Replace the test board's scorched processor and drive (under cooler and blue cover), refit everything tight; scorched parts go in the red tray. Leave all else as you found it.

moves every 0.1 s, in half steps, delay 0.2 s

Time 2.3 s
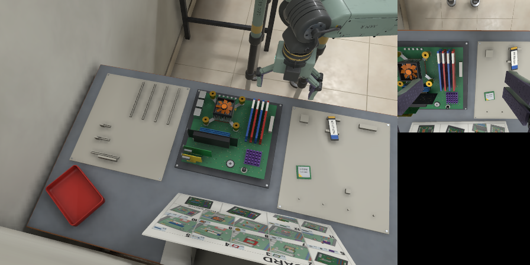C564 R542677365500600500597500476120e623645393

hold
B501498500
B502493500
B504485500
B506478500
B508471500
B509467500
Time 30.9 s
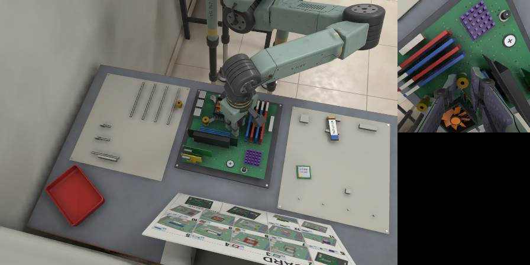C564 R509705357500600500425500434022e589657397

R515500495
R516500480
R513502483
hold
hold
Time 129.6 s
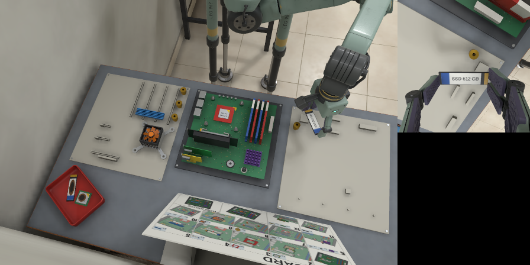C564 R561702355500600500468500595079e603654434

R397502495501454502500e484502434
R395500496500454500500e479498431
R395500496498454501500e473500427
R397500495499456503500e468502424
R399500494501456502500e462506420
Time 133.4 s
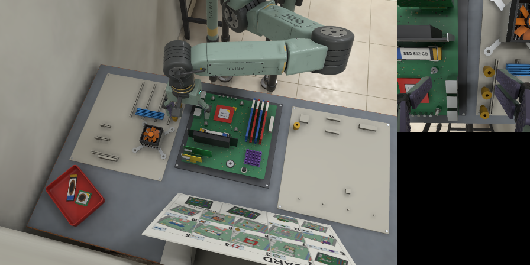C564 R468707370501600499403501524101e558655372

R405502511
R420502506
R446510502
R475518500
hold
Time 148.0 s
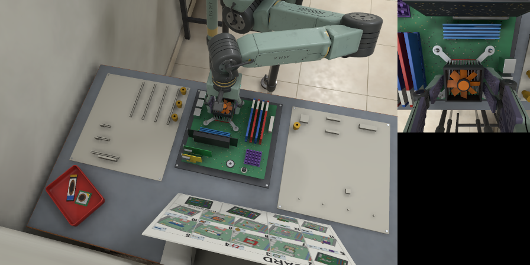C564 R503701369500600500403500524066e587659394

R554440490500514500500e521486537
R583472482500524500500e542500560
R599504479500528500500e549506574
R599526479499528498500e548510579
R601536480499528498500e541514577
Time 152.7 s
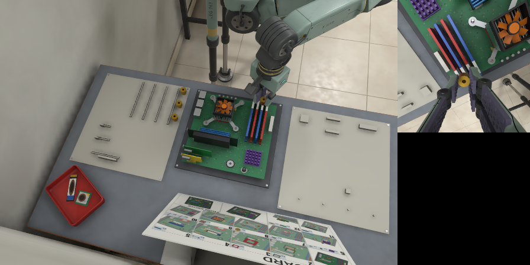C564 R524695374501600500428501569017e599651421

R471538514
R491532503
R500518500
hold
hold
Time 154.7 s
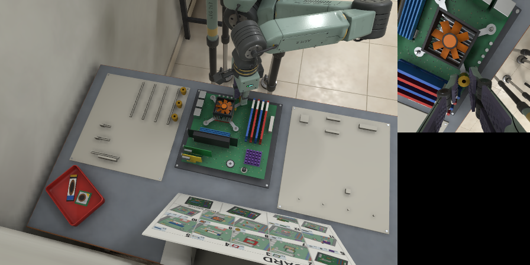C564 R516705378500600500476500597020e599664410

hold
R506500500500494500500
R517500501500480500500
R516500505500478500500
R506498511500488500500
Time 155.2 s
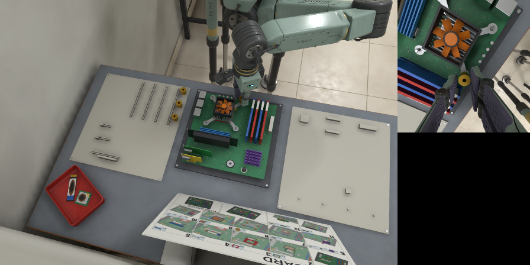C564 R518705378500600500469500595022e600663412

R486500507
R462500494
R459500485
R479500482
R511500490500500500500
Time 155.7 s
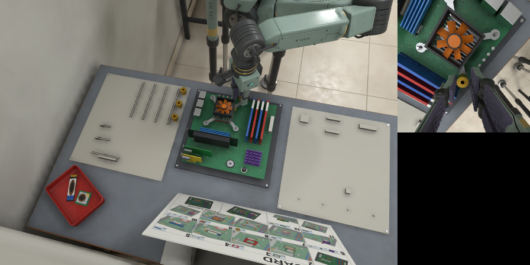C564 R514705377500600500464500593022e597660408

R539500508
R541500515
R520500516
R490500508
R462500494
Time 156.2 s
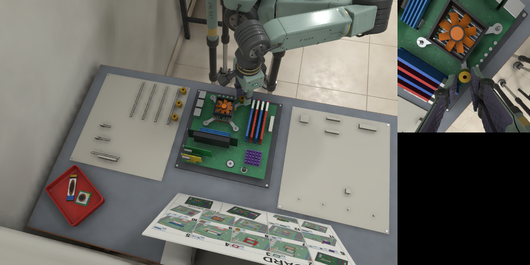C564 R519705379500600500464500593022e600663414

R459500485
R480500484
R511500490
R538500506
R541500515
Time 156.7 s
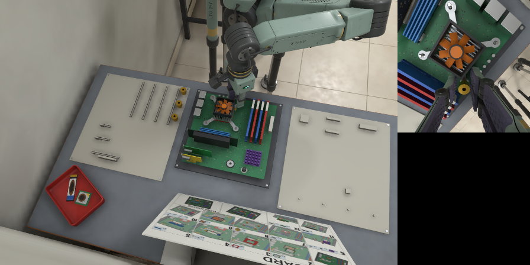C564 R515705376500600500464500593023e597660408

R520500516
R490500508
R461500492
R459500485
R480500484
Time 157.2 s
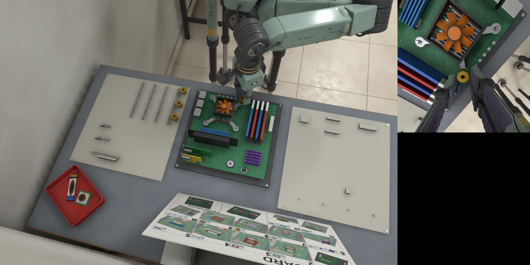C564 R516705378500600500464500593023e598661410

R512500492
R540500505
R541500515
R520500516
R490500508
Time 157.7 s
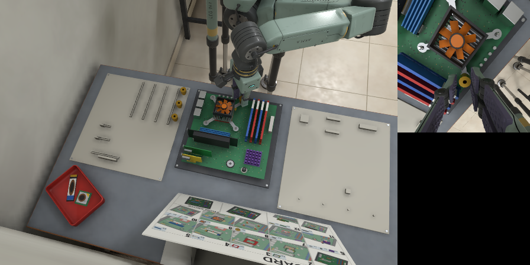C564 R518705378499600500464500593022e600662413

R461500492
R459500485
R480500484
R512500492
R538500506
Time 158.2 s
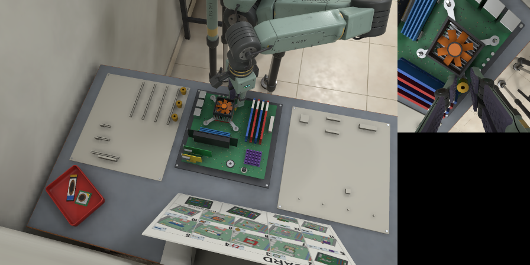C564 R513705376500600500464500593022e596659407

R541500515e526514544
R520500516e514502529
R490500508
R461500492
R459500485
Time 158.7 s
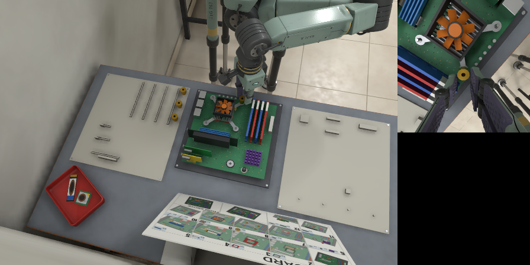C564 R517705378500600500464500593023e600661413

R480500484
R512500492
R540500505
R541500515
R520500516
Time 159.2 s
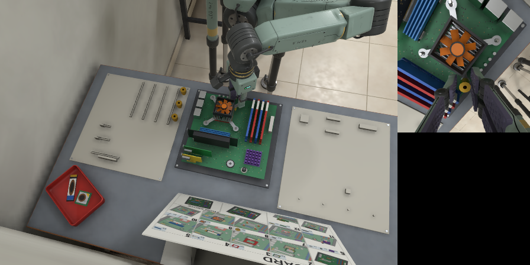C564 R516705377500600500464500593023e598660411

R488500508
R462500494
R459500485
R479500482
R511498490
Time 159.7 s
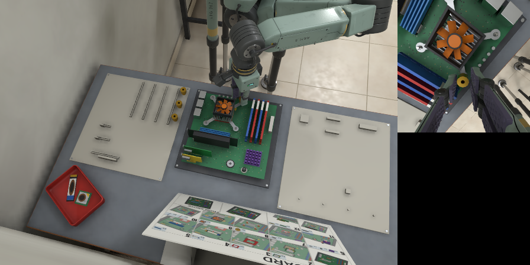C564 R513705377500600500464500593022e597659409

R539500508
R541500515
R522500516
R490500508
R462500494
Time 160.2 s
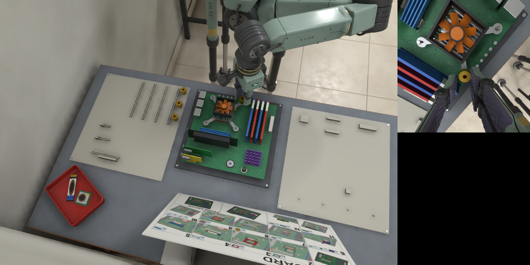C564 R519705379500600500464500593022e600662414

R459500485
R480500484
R512500492
R540500505
R541500515
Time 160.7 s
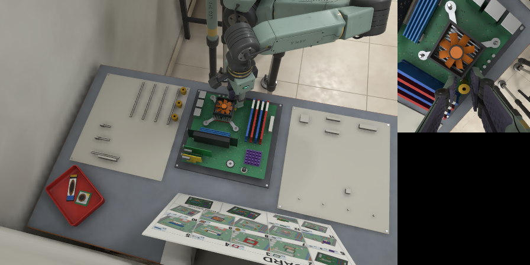C564 R514705376500600500464500593023e597659409

R520500516
R490500508
R462500494
R461500484
R479500482
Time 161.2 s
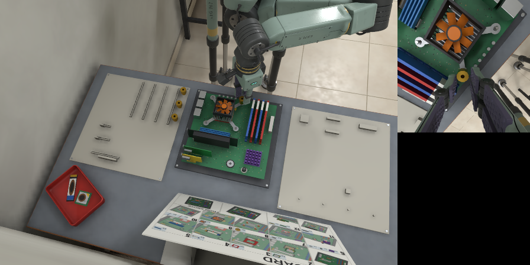C564 R516705378500600500464500593022e598660411

R511500490
R539500508
R541500515
R521500518
R499500509
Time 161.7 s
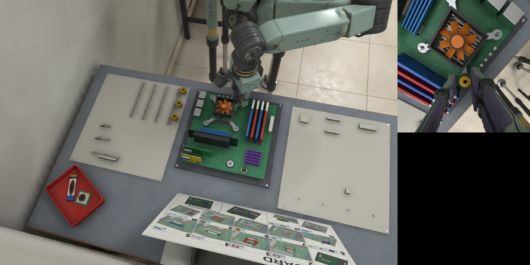C564 R519705378500600500464500593022e600661413

R485500494
R485500488
R491500492
hold
hold
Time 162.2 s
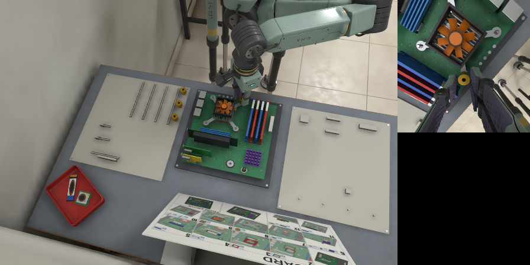C564 R516705377500600500464500593022e599660411

R513500500
R522500501
R513500508
R498500511
R475500500
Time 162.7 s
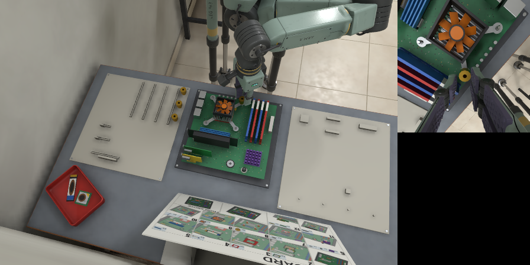C564 R519705378500600500464500593022e600662414

R458500487
R467500484
R493500486
R527500497
R544500512
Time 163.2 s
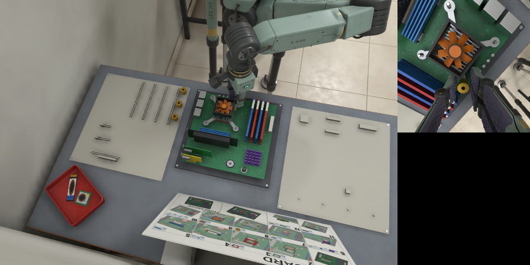C564 R513705376500600500464500593022e596659408

R533500516
R505500515
R475500500
R458500487
R467500484
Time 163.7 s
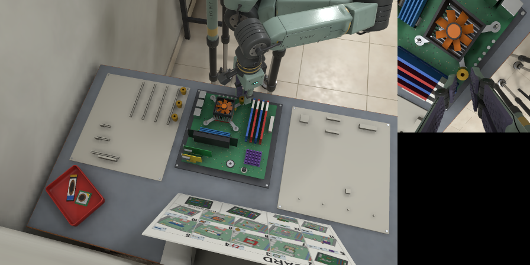C564 R517705378500600500464500593023e599660412

R493500486
R527500497
R544500512
R531500517
R507500514
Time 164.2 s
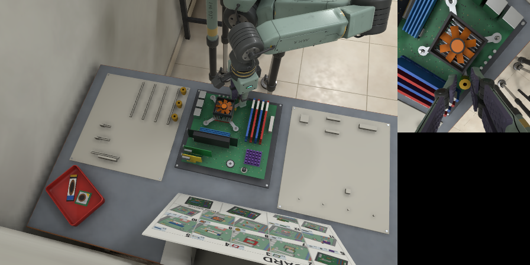C564 R518705378500600500464500593022e599661412

R475500500
R458500487
R467500484e477478470
R491500486
R515500499
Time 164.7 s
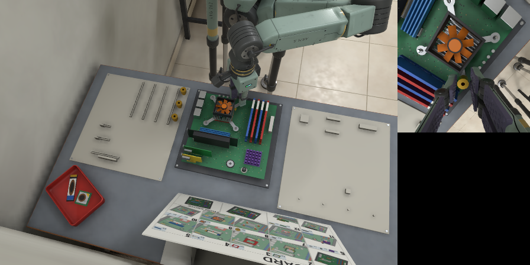C564 R513705376501600500464500593022e596658408

R525500511
R518502509500490500500
R508502504500478500503
R500502500500456500503
R500504500500438500486
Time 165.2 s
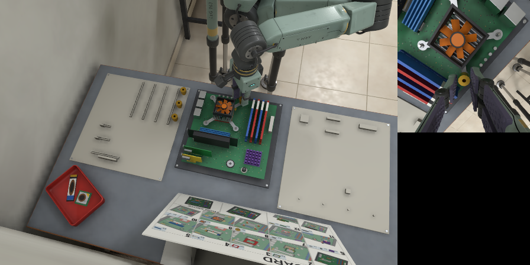C564 R517705377500600500457500590024e598658413

R501504502500458500500
hold
R500498500500502500500
R499498498500512500500
R499498498500542500500
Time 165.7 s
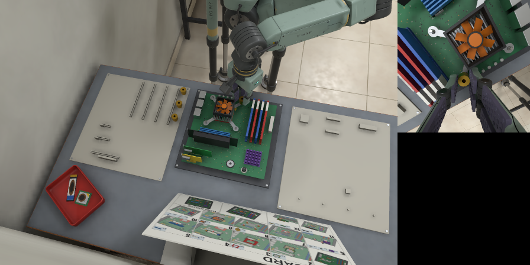C564 R517706378500600500433500574018e598653416

R499498498500574500500
R500498500501588502500
R500498500501584502500e504534482
R500498500500560500500e500500500
R500498500499538498500
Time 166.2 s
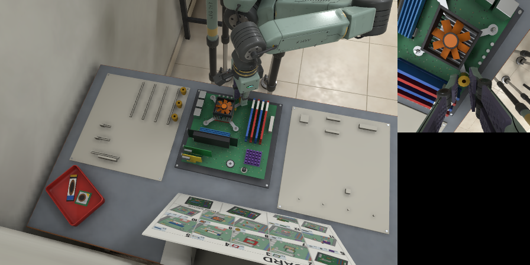C564 R516706377500600500492500600017e599663410

R500498500500520500500
hold
hold
hold
hold
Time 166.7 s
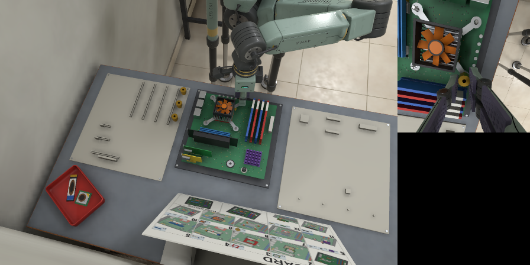C564 R517706377500600500505500600017e599663410

hold
R498496501
hold
hold
R498496501500500500510
R498496501500500500508
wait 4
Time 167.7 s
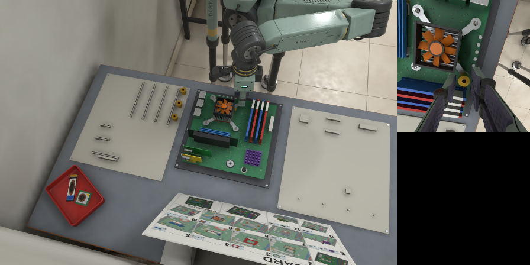C564 R516705377500600500505500600025e598662410

hold
hold
R502502499
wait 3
R500498500500464500497e500472519
R500496500500432500500
R500496500500450500500
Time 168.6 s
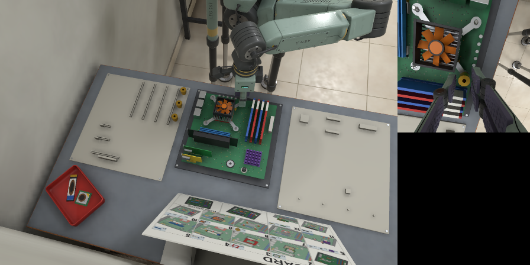C564 R517705377500600500495500600025e599660411

R500500500498484501500
hold
R500500500500500500500
hold
R500500500
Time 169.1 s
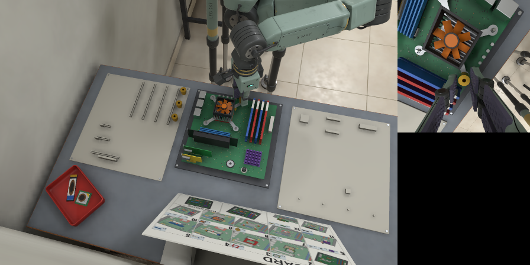C564 R516705377500600500472500596022e598656414

hold
hold
R511500501500490500500
R520498502500482500500
R513498508500486500500
R499498511
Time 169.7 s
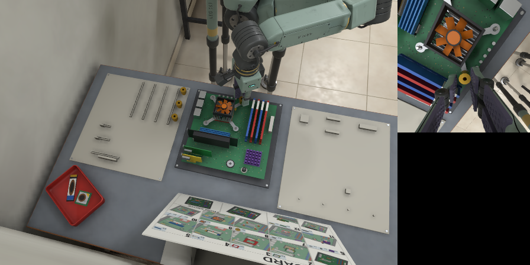C564 R518705378500600500466500594023e599656417

R475500500500500500500
R458500487
R466500482
R490500484
R514500497
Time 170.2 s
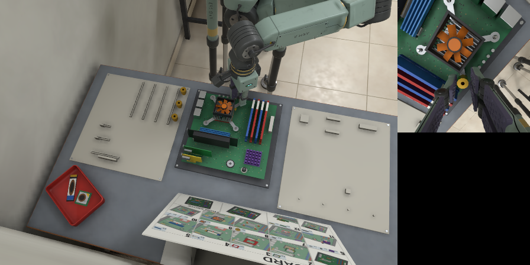C564 R513705376500600500464500593022e596653412

R523500511500498500500
R518500511500490500500
R508502504500478500500
R500504500500454500500e501498504
R500504500500440500487e501498502
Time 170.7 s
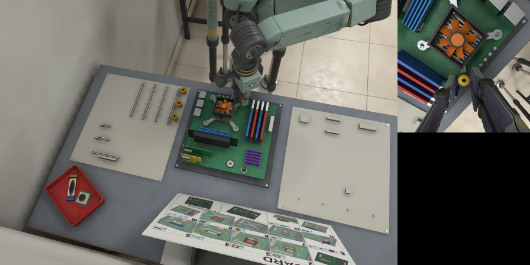C564 R517705377500600500453500588022e598653416

R500502500500458500500
R500500500500488500500
R500500500500502500500
R500500500500512500500
R498500501500542500500
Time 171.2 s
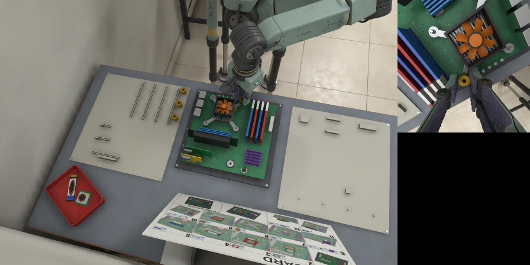C564 R517705377500600500434500575018e598653417

R498500501500574500500
R498500501501586502500
R500500500501584502500
R500500500500560500500e500518487
R500500500499540498500e498486505
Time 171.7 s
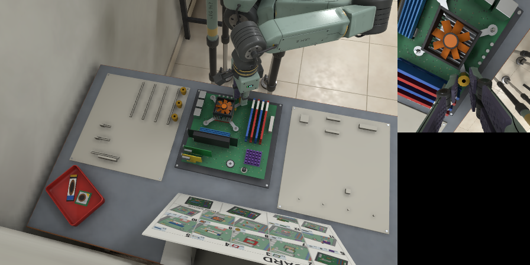C564 R516705378499600500486500599017e599664410

R500500500500522500500
hold
R500500500500502500500
hold
R500500500500500500510
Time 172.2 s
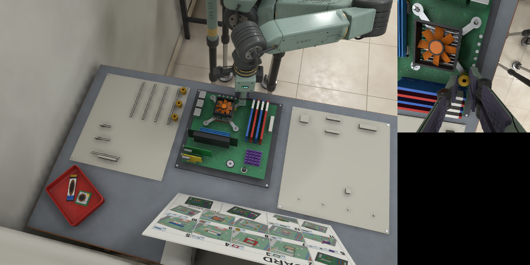C564 R517705377500600500505500600017e599662410

R500500500500500500508
hold
hold
hold
hold
R498484501
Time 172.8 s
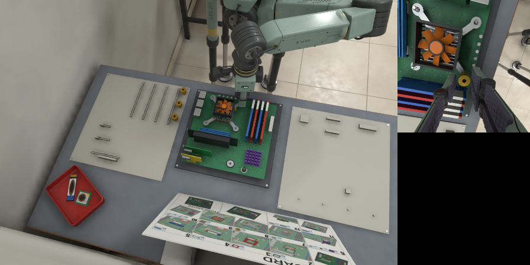C564 R517705377500600500505500600025e599662410

R496464501500498500500
R483442506500486500500
R462434511500472500500e468428498
R435462520500452500500e455430479
R414500527500436500500e448460446
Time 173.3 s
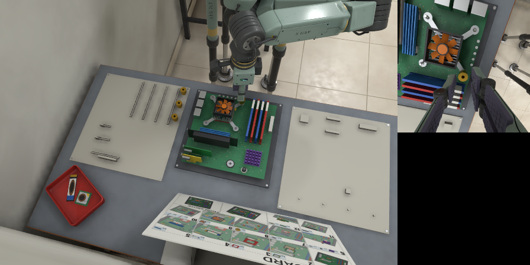C564 R510693379500600500489500599025e595653410

R407526530500430500500e443484425
R407536530501430502500e435498416
R407540530501430502500e427502415
R408542527501432502500e419506418
R414538527501436502500e418508427
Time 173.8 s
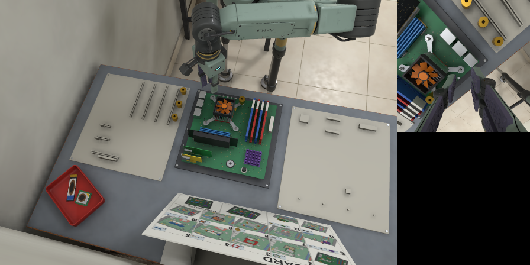C564 R486701387501600500432500573025e578647391

R424532524501442502500e424512437
R446524516499460503500e443520452
R468516511501476502500e462526464
R485508505501488502500e483518481
Re496510493
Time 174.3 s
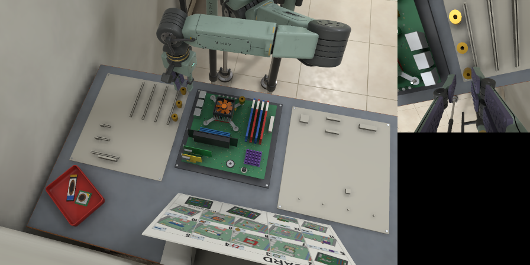C564 R471707392500600500409500542025e560650376

hold
hold
R500512500e498512494
R500522500e497526486
R500524500e497532484
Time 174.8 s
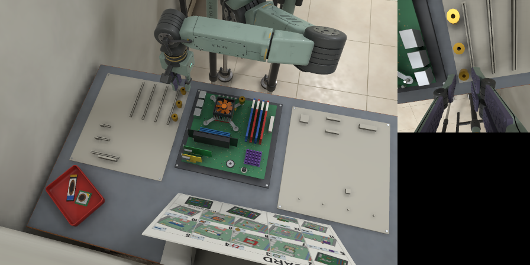C564 R470708392500600500409500541025e559652375

R502522499e495528487
Re497518492
R500504500
hold
R500500500500500500475
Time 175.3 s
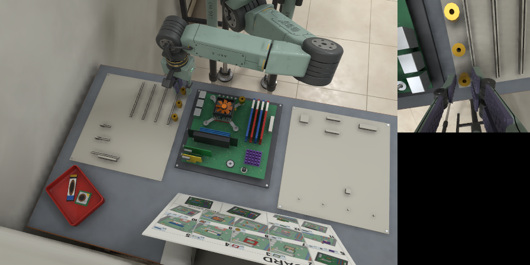C564 R470713392500600500409500541025e559658372

hold
hold
hold
hold
hold
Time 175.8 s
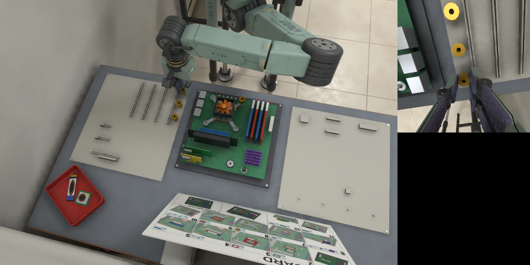C564 R470713392500600500409500541018e559658372

hold
hold
hold
hold
R500484500
